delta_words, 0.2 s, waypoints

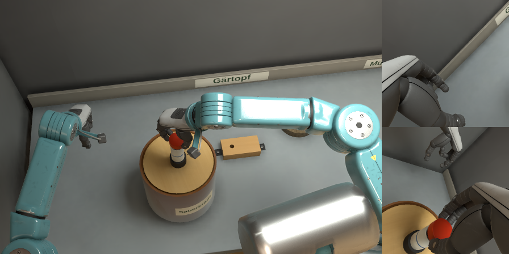R -56 954 577, 0 100 1, -81 0 58, 34, tips 14 22 124, 21 70 125, 4 72 125. L -290 1002 627, 0 100 0, 5 0 -100, 30, tips 16 -16 124, 16 -77 126, 6 -44 74. Base. Camera 1267, -2 84 54, 100 2 0

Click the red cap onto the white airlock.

R left 1 down 1 tipaway 0 close 14t503521495i499487497m501493497 L right 0t500500500i500500500m500500500 B500500500
